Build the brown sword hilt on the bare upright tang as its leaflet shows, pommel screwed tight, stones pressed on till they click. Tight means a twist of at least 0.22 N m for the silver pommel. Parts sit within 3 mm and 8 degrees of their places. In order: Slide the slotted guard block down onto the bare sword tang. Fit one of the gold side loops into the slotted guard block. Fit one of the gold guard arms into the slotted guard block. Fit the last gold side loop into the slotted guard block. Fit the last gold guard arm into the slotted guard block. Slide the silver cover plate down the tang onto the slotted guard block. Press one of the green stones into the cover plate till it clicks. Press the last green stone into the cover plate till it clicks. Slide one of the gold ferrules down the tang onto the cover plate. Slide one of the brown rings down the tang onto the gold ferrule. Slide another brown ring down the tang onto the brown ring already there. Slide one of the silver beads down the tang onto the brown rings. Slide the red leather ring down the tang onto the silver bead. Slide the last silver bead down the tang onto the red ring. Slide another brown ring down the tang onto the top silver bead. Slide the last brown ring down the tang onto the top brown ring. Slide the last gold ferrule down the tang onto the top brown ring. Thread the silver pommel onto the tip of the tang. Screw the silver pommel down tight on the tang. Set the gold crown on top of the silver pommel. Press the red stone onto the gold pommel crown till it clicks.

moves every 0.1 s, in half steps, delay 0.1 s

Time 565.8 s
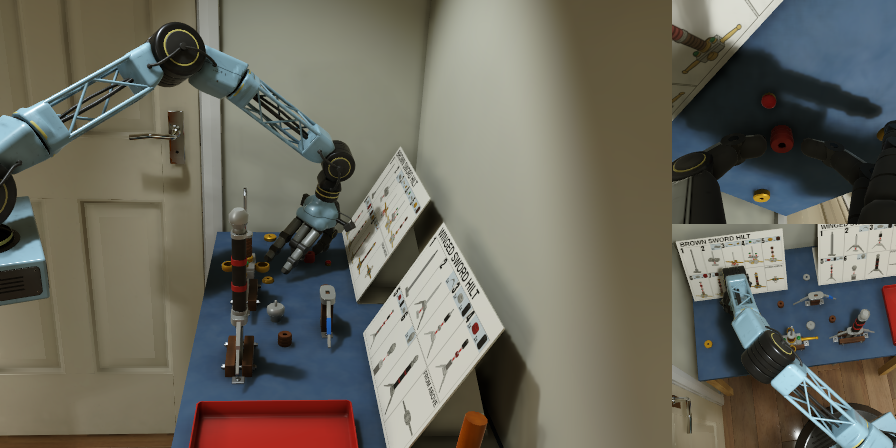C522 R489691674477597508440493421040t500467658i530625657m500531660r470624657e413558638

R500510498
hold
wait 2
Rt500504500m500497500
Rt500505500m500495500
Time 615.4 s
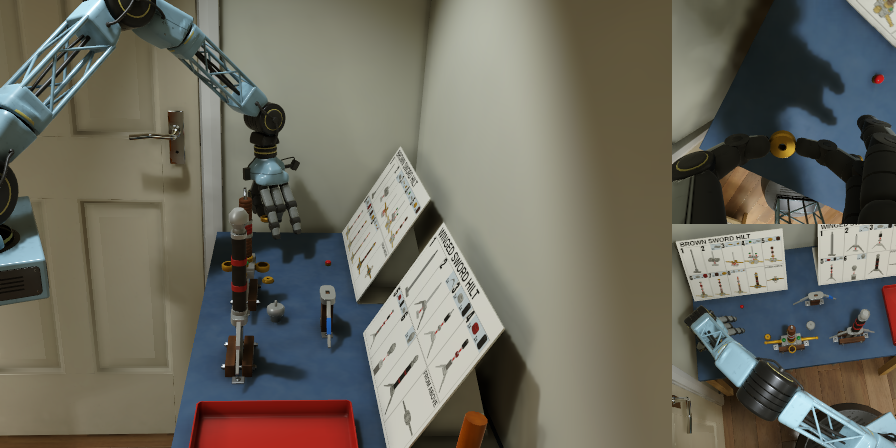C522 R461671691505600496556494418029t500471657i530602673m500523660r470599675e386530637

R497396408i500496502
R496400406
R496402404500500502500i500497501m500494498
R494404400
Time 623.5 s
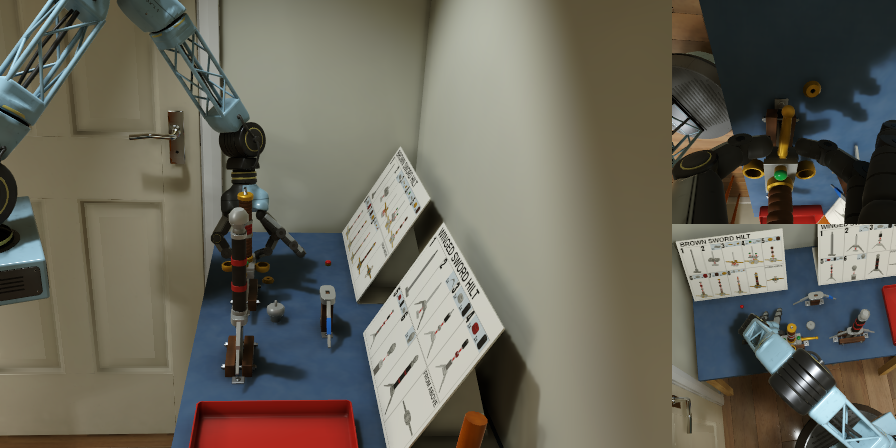C522 R455674632508596472599494509026t500474658i530623659m500524660r470625657e388514618

Rt500505500m500495500
hold
Rt500504500m500495500
Rt500503500m500495500
Rt500503500m500495500
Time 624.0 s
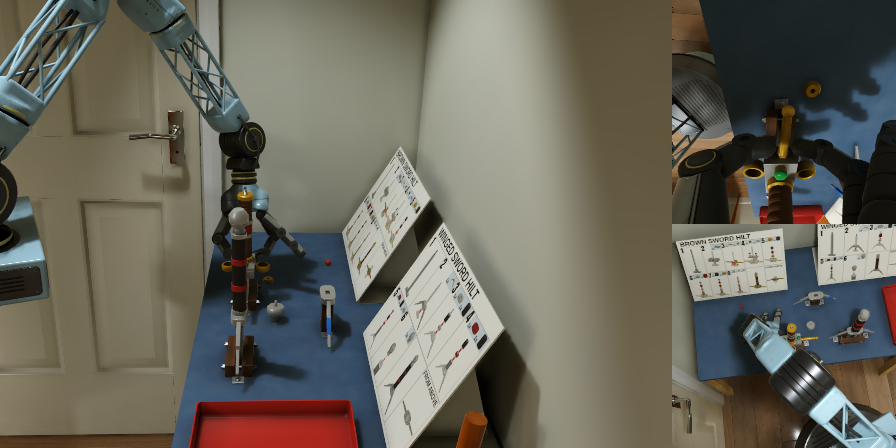C522 R455674632508596472599494509016t500479658i530623659m500518660r470625657e388514618

Rt500504499m500495500
Rt500504499m500495500
Rt500504500m500495500
Rt500500499i500501499m500498499r500499501
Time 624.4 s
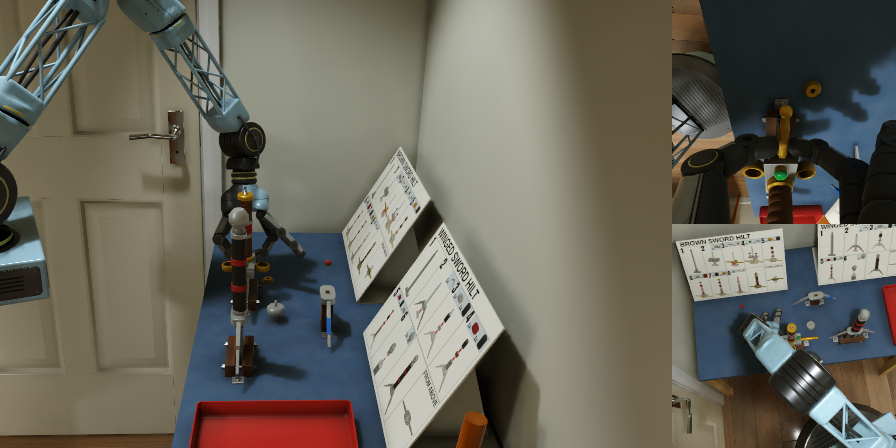C522 R455674632508596472599494509009t500482658i530623659m500514660r470625657e388514618

Rt500501498i500498501m500497497r500494505
Ri500495504r500493506
Rt500503499i500495504m500495498r500493506
Ri500497502r500492506
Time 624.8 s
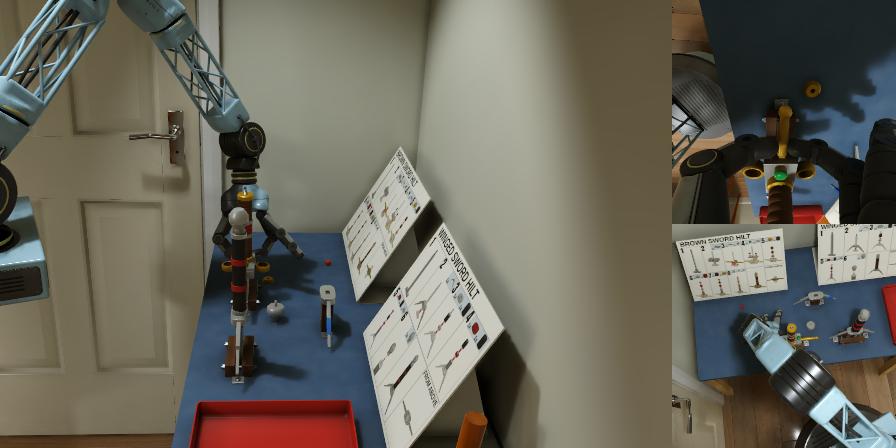C522 R455674632508596472599494509008t500482657i530617664m500513659r470620661e388514618

Ri500499500r500492506
Rr500492505
Ri500503498r500493505
Rt500502499i500504497m500497499r500496502
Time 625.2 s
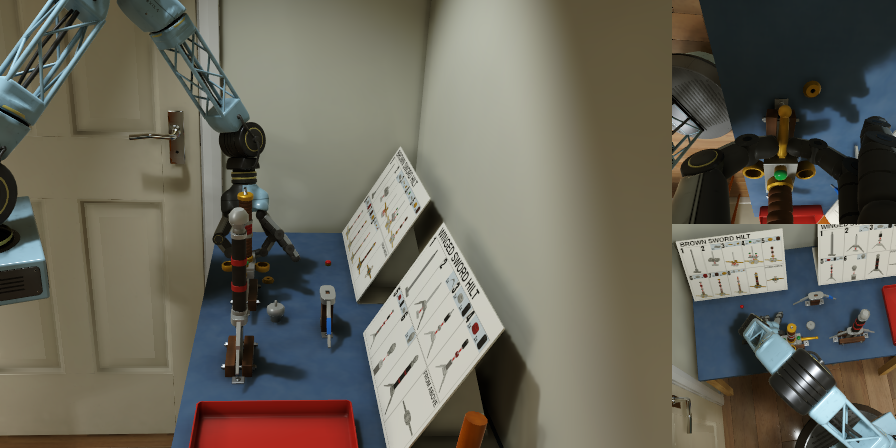C522 R455674632508596472599494509008t500482658i530609669m500513660r470611668e388514618

Rt500501500i500502499m500499500r500502499
Rt500499500i500499501m500501500r500504497
Ri500497502
Rt500499500i500498501
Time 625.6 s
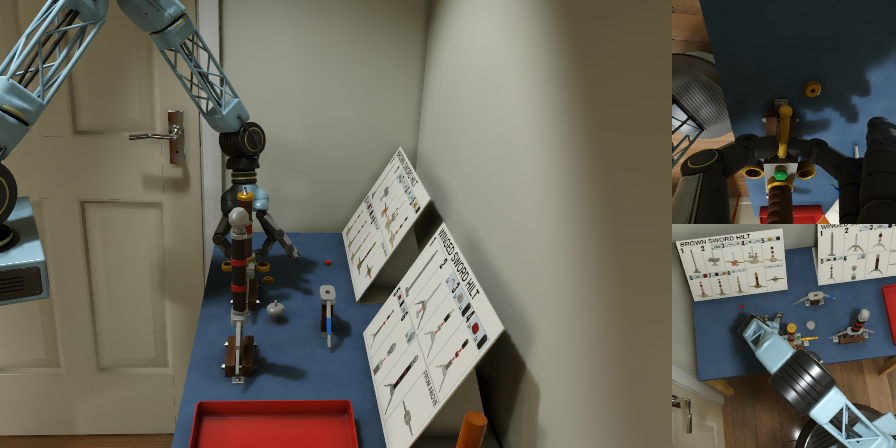C522 R455674632508596472599494509009t500481658i530612668m500514661r470611667e388514618

Rt500498500m500501500
Rt500496500m500503500
Rt500492500i500509494m500509500r500504497
Ri500515489m500509500r500508494
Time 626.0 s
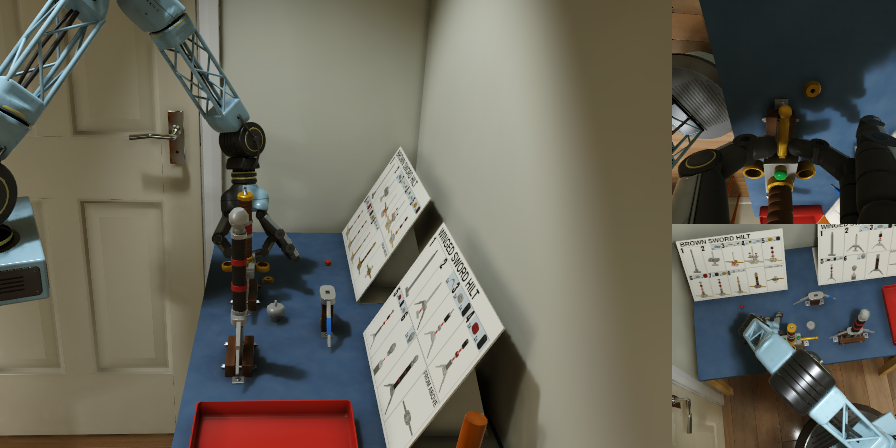C522 R455674632508596472599494509013t500479658i530605672m500516660r470612666e388514618

Rt500496500i500512491r500509493
Ri500506495r500508494
Ri500505496r500505496
Ri500506495r500503497
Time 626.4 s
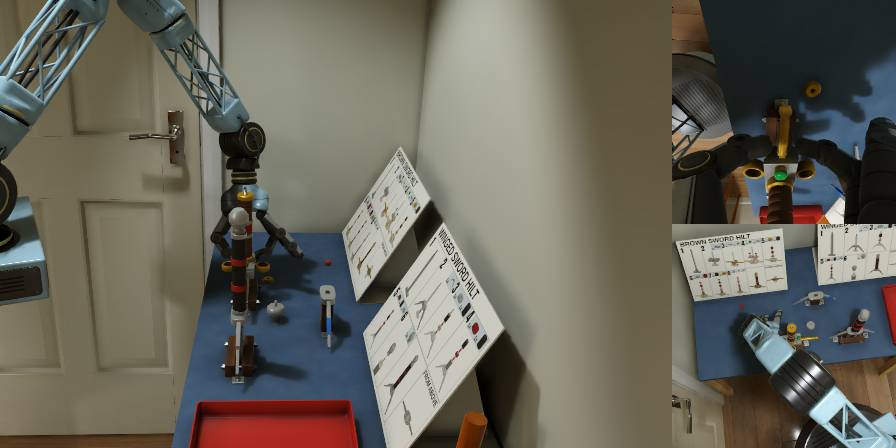C522 R455674632508596472599494509026t500474658i530614666m500523661r470621660e388514618

Rr500502499
Rt500501500i500505496
Ri500505496
hold
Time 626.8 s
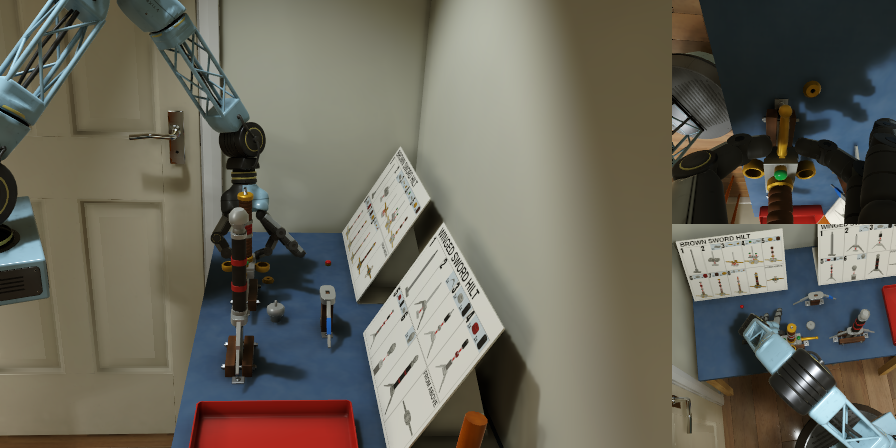C522 R455674632508596472599494509026t500474658i530618663m500524661r470625657e388514618

R500498500t500499500i500505495m500501500
R498488502t500495500i500504496m500505500
R496474506t500491500m500508500
R497452510500496500500t500489501i500503497m500511501
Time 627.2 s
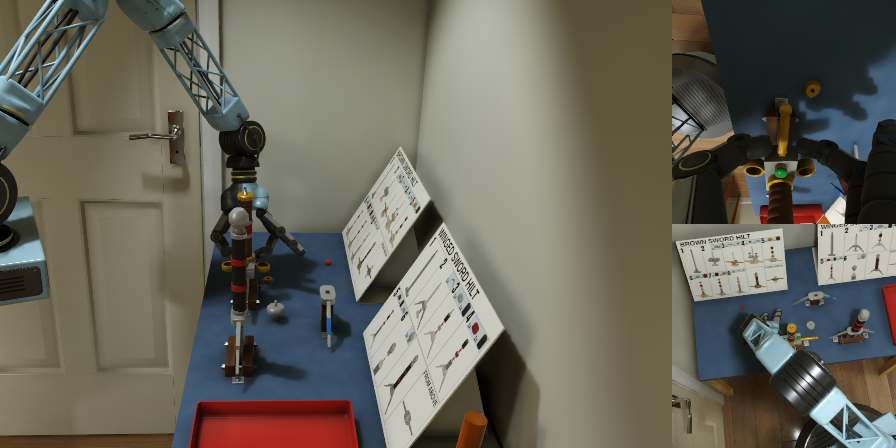C522 R454672632508596472599494509030t500472658i530621661m500526661r470625657e387514617

R495432512500492500500m500508501
R492406508500486500500
R492386498502480502500i500503497
R493374482504474502500
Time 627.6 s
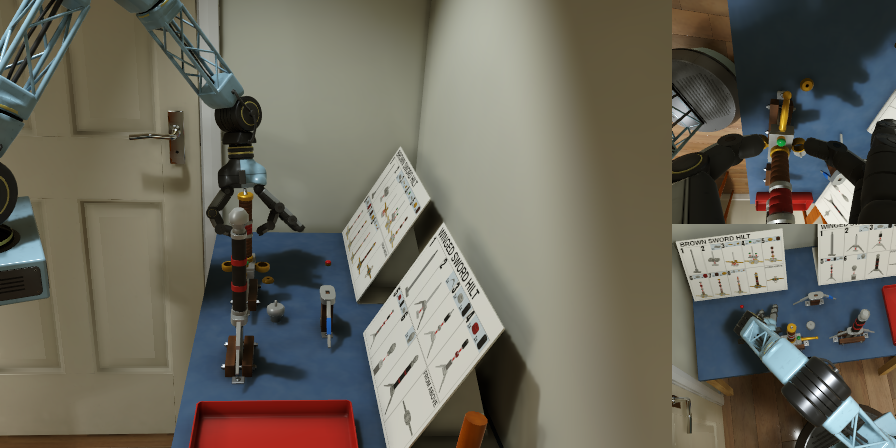C522 R453656634510596474598494517048t500463659i530620662m500535662r470625657e381506611

R496376466504470502500i500503497
R501386448504464504500i500503497
R506400434504460506500i500503497
R511424421506456508500i500503497
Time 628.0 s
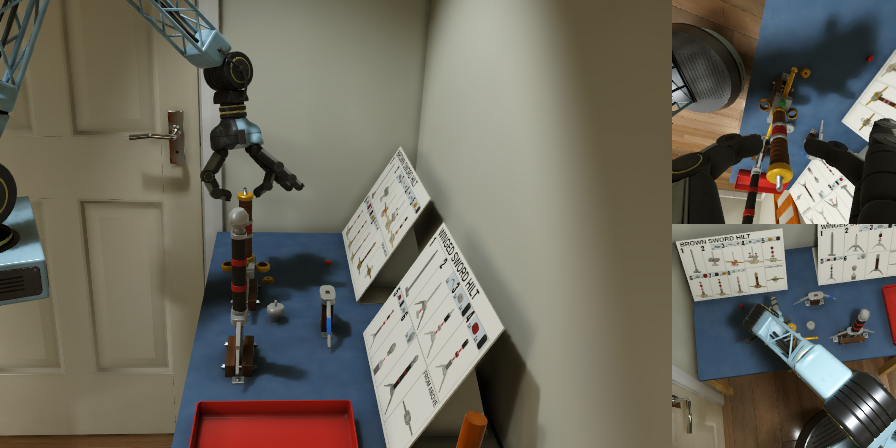C522 R453631626514597480592495540049t500463659i530617663m500535662r470625657e370493591

R517450417506456508500
R525484418507456510500i500505496
R531514420507458510500
R538548426507460510500
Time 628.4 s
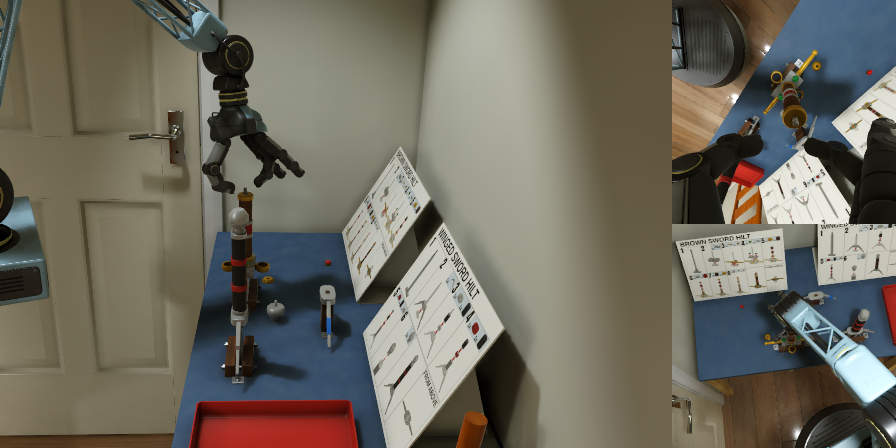C522 R456623610513599490574497567049t500463659i530617664m500535662r470625657e363487574

R542574433507462510500i500505496
R545600447505466512500i500504496
R546614459505472510500
R543624475504478508500i500504496
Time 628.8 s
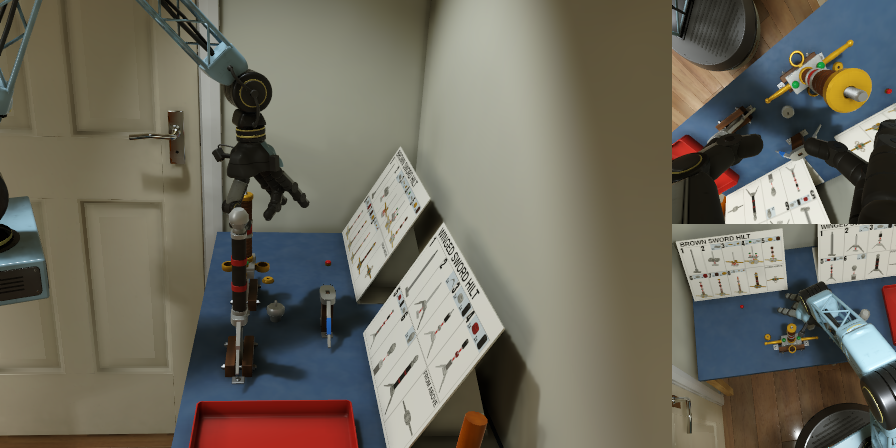C522 R465640597507600497554499584049t500462659i530621660m500535662r470625657e376490573

R539626488502482508500i500503497
R532618500502488506500
R527606508502492504500
R517584509i500503497
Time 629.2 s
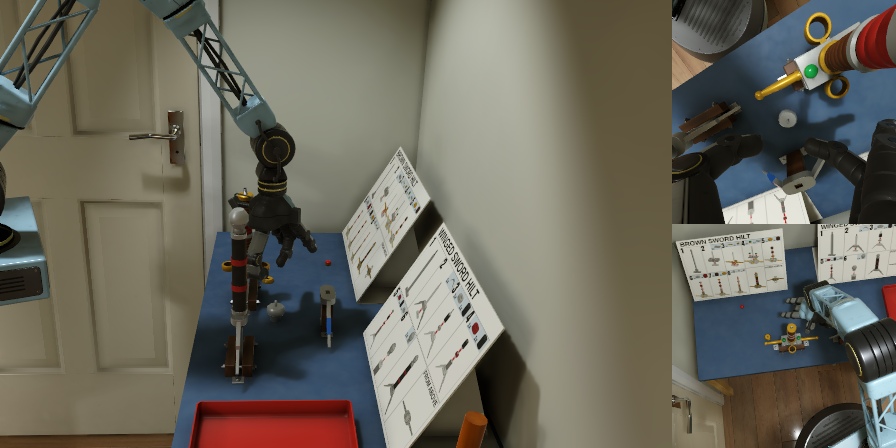C522 R472666595501600499544501590049t500462659i530620661m500535662r470625657e400503577

R510566507
R502546504i500503497
R500534502i500503497
R498518502i500503497
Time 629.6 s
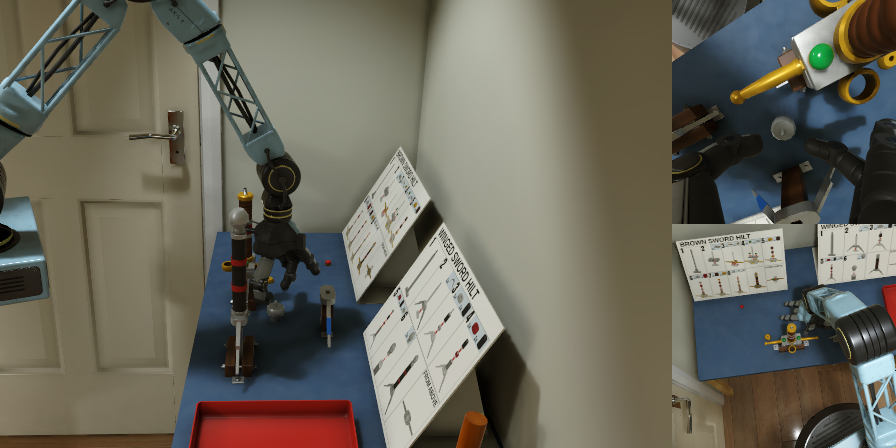C522 R474679596500600499543500590049t500462659i530618662m500535662r470625657e412512580

R500506502i500503497
Ri500503497
hold
R500502500500500502500i500505496
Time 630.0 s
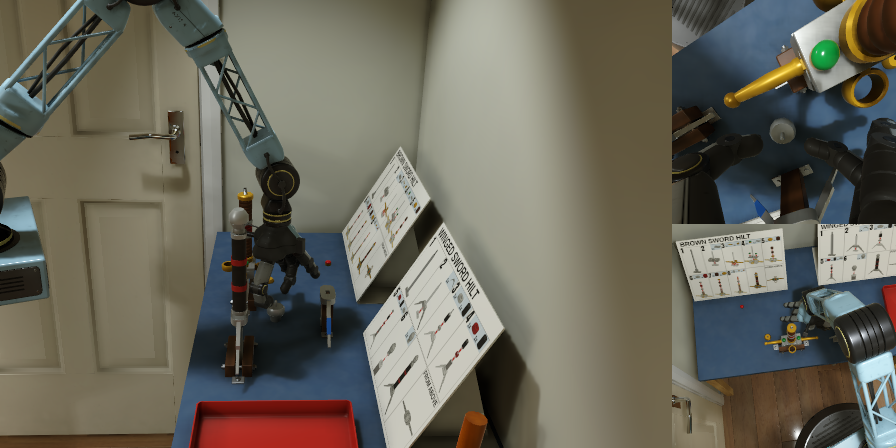C522 R474680596501600500543500590049t500462659i530616665m500535662r470625657e413513580

R498514500i500506495
R500526500
R500532500i500505496
R500530500500498500500i500505496
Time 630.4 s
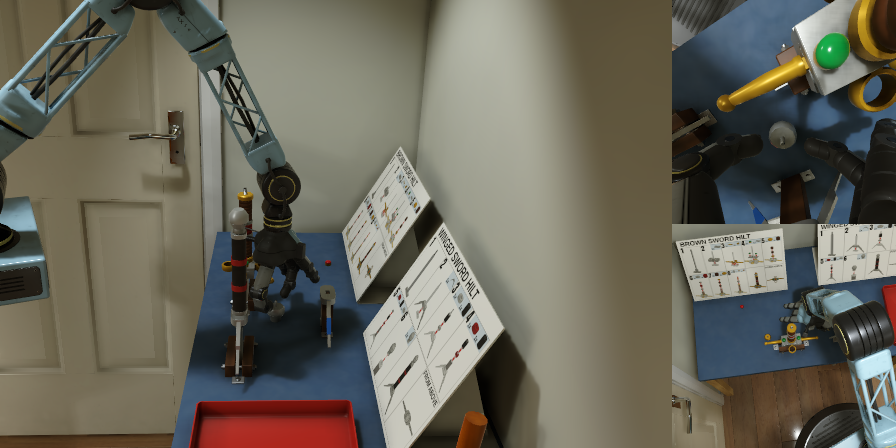C522 R474684596500600500543500590049t500462659i530619662m500535662r470625657e415515581

R500526500
R500522500i500504497
R500516498
R500510498
